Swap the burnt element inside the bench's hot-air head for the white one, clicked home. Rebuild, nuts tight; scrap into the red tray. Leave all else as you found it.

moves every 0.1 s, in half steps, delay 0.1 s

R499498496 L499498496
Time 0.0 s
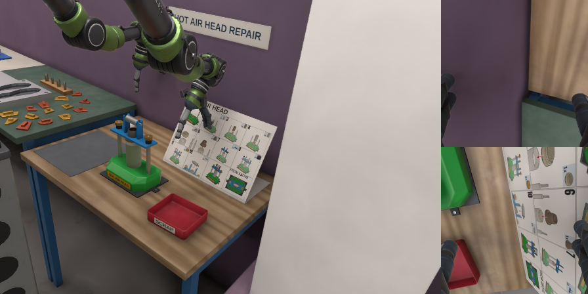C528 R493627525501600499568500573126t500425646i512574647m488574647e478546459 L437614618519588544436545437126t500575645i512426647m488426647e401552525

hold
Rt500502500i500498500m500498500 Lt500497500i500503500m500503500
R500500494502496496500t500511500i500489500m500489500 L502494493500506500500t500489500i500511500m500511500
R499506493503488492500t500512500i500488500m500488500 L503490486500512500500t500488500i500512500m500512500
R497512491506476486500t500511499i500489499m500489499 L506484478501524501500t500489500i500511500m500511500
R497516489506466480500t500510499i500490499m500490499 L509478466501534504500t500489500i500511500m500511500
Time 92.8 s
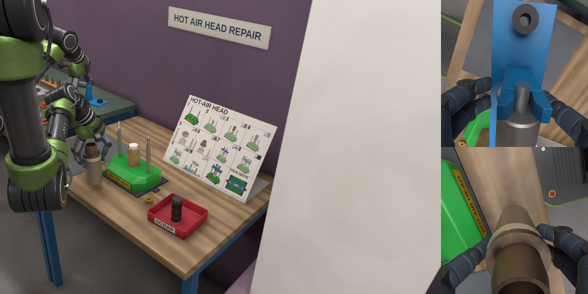C528 R412648493500600500423500436046t500469645i512532647m488532646e416611399 L386616549500600500530500595047t500533645i512469646m488469646e342610473

R522380512500504500500
R536392521499508499500
R552404531499510499500
R568416543500514500500
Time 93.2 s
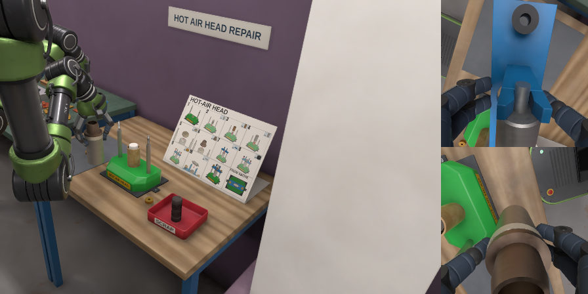C528 R414629495500600501422500437046t500469645i512532647m488532646e415610408 L386616549500600500530500595047t500533645i512469646m488469646e342610473

R584428553500518500500
R594440557500520500500
R595448559500520500500
R587466553501518499500
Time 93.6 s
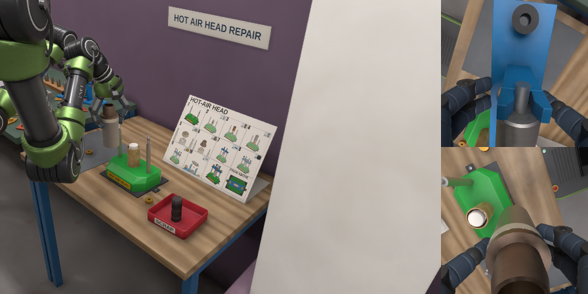C528 R427614503500600500416500445046t500469645i512532647m488532646e416606422 L386616549500600500530500595047t500533645i512469646m488469646e342610473

R571490543501514499500
R549514528501510499500
R528528515
R513528505
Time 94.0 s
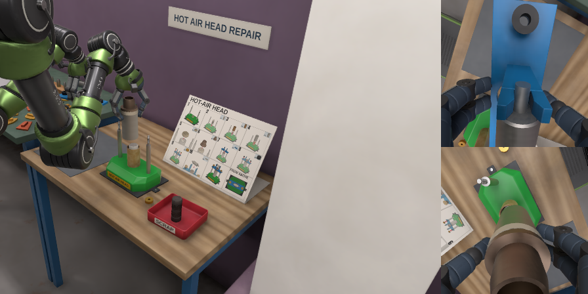C528 R439611511500600500412500452046t500469645i512532647m488532646e420603430 L386616549500600500530500595047t500533645i512469646m488469646e342610473

R504518499500502500500
hold
hold
Lt500472491m500522493
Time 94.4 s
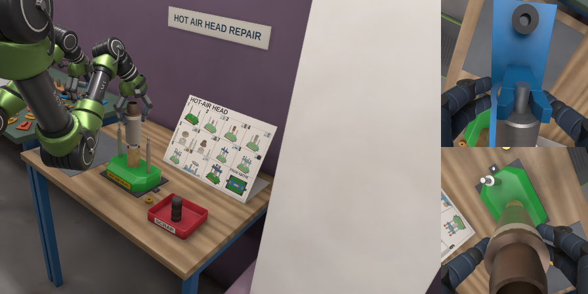C528 R442616513500600500411500454046t500469645i512532647m488532646e421603429 L386616549500600500530500595047t500533645i512469646m488469646e341610473

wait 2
R499498499
R499502499
R499518499
R499538496
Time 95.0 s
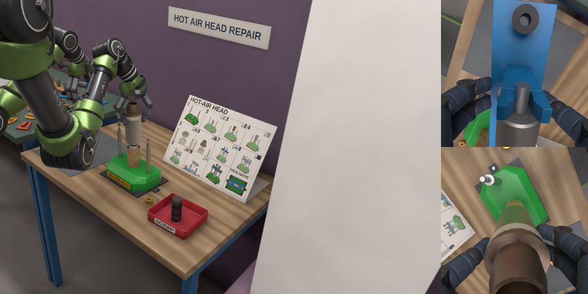C528 R441617513500600500411500454046t500469645i512532647m488532646e421603429 L386616549500600500530500595047t500533645i512469646m488469646e342610473

R499558496
R499568496
R499574496
R500572497
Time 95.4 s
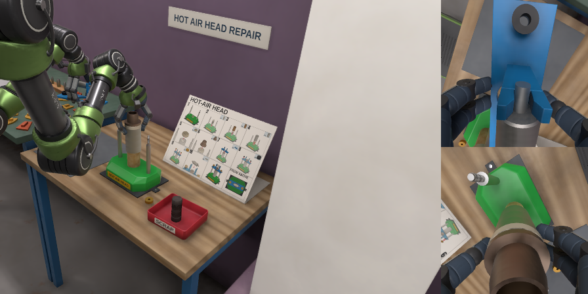C528 R441627513500600500411500454046t500469645i512532647m488532646e420605426 L386616549500600500530500595047t500533645i512469646m488469646e342610473

R500562497
R500546497
R500534497
R499526496
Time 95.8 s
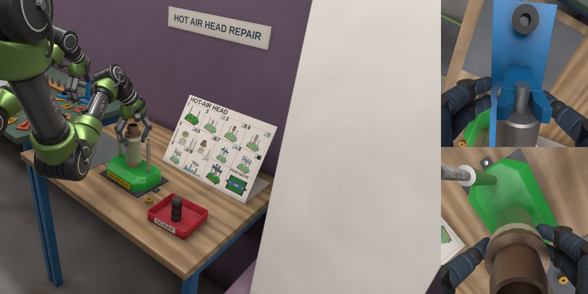C528 R441637513500600500411500454046t500469645i512532647m488532646e420606422 L386616549500600500530500595047t500533645i512469646m488469646e342610473

hold
hold
R500498497
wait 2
R500500497t500508499i500493499m500494499
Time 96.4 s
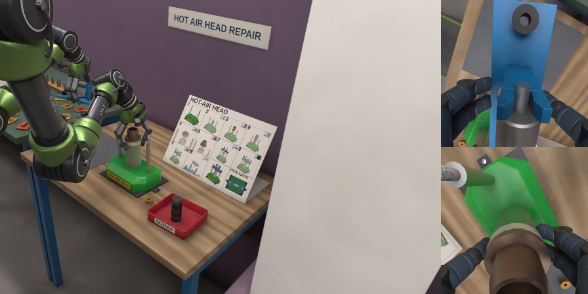C528 R441640513500600500411500454046t500469645i512532647m488532646e420607421 L386616549500600500530500595047t500533645i512469646m488469646e342610473

Rt500501500i500500501m500500501
Rt500499500i500502500m500502500
Rt500497500i500503500m500503500
Rt500496500i500504500m500504500
Ri500503500m500503500
Rt500497500
hold
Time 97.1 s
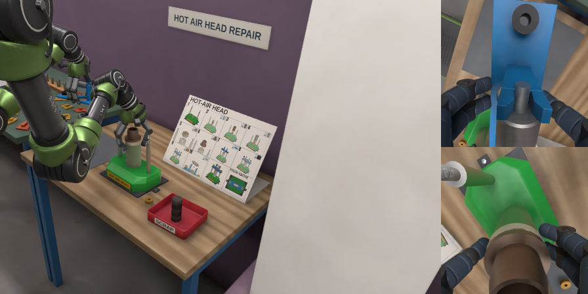C528 R441641513500600500411500454056t500464645i512537647m488536647e420607421 L386616549500600500530500595047t500533645i512469646m488469646e342610473

R500488497t500493500i500506500m500506500
R500472497
R500446497
R500420497
R503400494 L509494492500502500500
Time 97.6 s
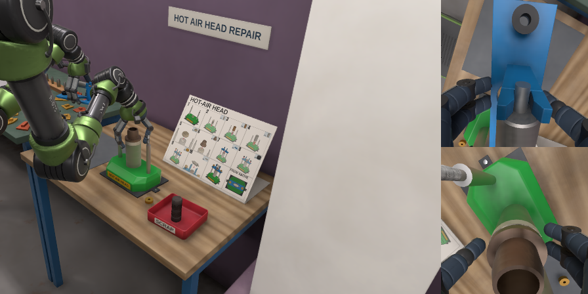C528 R441638513500600500411500454066t500458645i512541647m488541647e420606422 L386616549500600500530500595047t500533645i512469646m488469646e342610473

R504390490 L523494481500504500500
R518400475 L546492467500508500500
R536418454 L568492452500512500500
R557436432 L583492442500516500500
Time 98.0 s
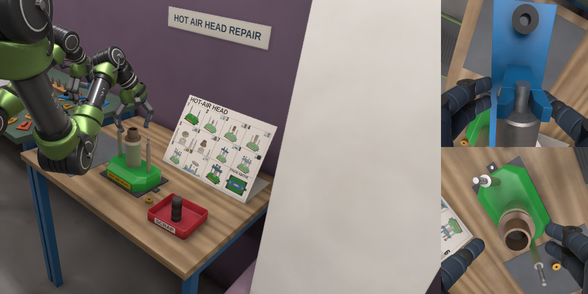C528 R442622513500600500411500454068t500457645i512542647m488542647e421604427 L388616548500600500532500595047t500533645i512469646m488469646e342610473

R571448412 L592492437500516500500
R580452401 L595492434500516500500
R583454396 L595492434500516500500
R583454399 L595492434499518499500
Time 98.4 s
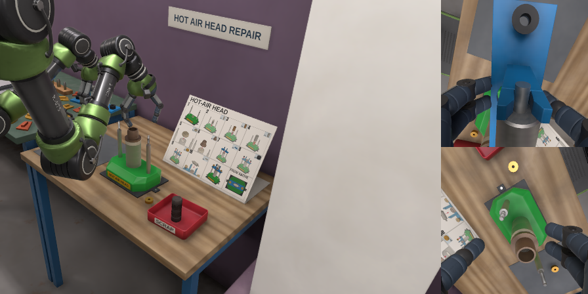C528 R451612502499600500411500454068t500457645i512542647m488542647e424606423 L401615539499600500539500592047t500533645i512469646m488469646e346610472

R579456403 L593492436500518497500
R568460415 L593492436500518497500
R552468433 L592492437501518499500
R535480456 L592492437500516500500
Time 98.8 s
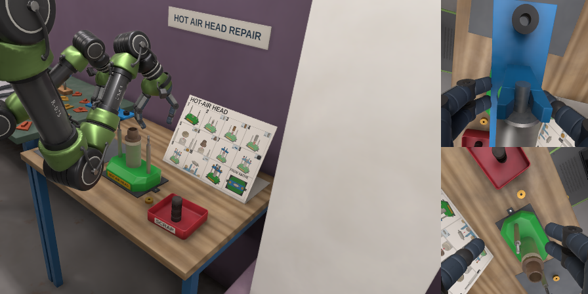C528 R466604484499600500411500454068t500457645i512542647m488542647e428607417 L419615527500600500549500587047t500533645i512469646m488469646e352609472

R516488476 L592492437499516499500
L583496442499516499500
L569502451499514499500
R499498499 L549510464
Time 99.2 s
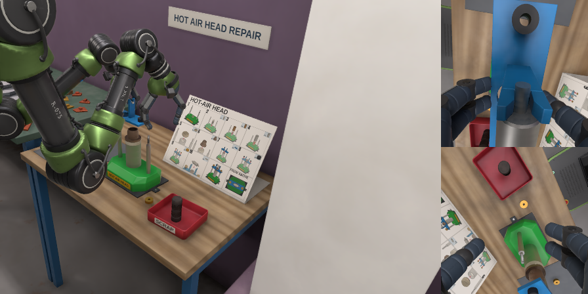C528 R471601479499600500411499454068t500457645i512542647m488542647e430607416 L434615517500600500557500582047t500533645i512469646m488469646e359607471

L529520478
L513520488500502500500
hold
hold
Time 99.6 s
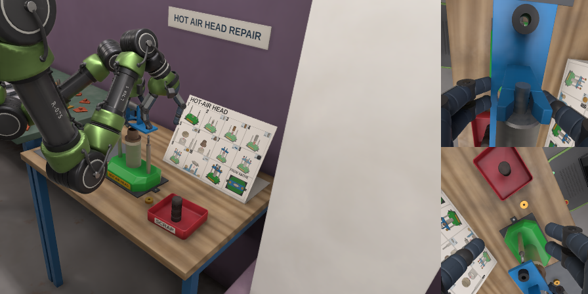C528 R471601479499600500411499454068t500457645i512542647m488542647e430607416 L441618512499600500561501580047t500533645i512469646m488469646e362606470

hold
hold
hold
hold
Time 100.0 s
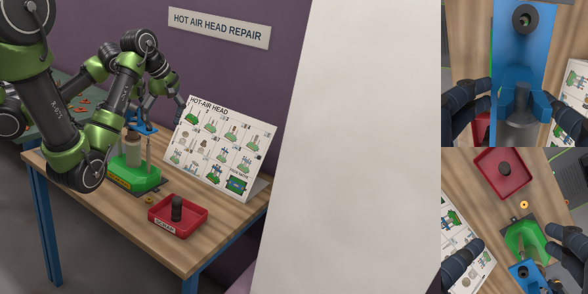C528 R471601479499600500411500454068t500457645i512542647m488542647e430607416 L441619512499600500561501579047t500533645i512469646m488469646e362606470

R496500498 L496494501
hold
hold
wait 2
L497496497501500499500
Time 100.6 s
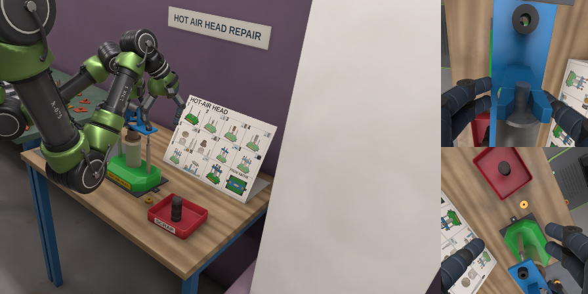C528 R470601479499600500411500454068t500457645i512542647m488542647e430607416 L441619513499600500561501579047t500533645i512469646m488469646e361606470

L496500496
L496508496
L497514497
L497518497
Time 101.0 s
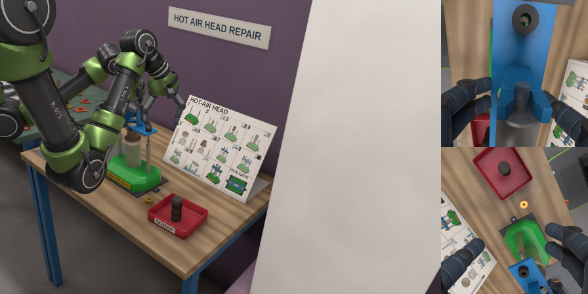C528 R470601479499600500411500454068t500457645i512542647m488542647e430607416 L441620512500600500561500579047t500533645i512469646m488469646e361606470

L499520499
L499522499
L499524499
L497526497
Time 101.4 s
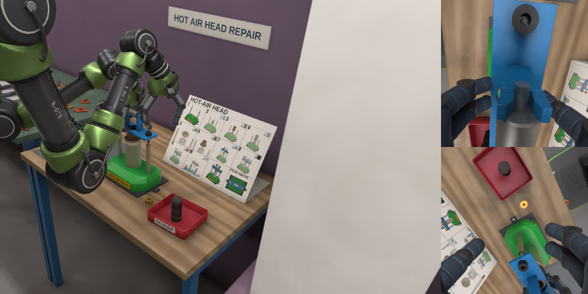C528 R470601479499600500411500454068t500457645i512542647m488542647e430607416 L441624512500600500561500579047t500533645i512469646m488469646e359607469

L497526497
L499524499
L499520499
L499514499
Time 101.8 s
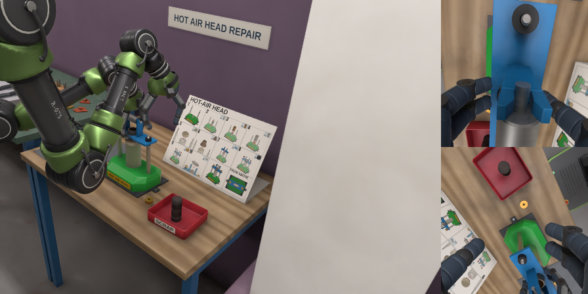C528 R470601479499600500411500454068t500457645i512542647m488542647e430607416 L441629512500600500561500579047t500533645i512469646m488469646e357608468

hold
hold
hold
R493518498t500509501i500492500m500492500 L499500499t500485497i500512498m500512498
R486540497501502499500t500512501i500488500m500488500 L499496499t500499500i500500501m500500501
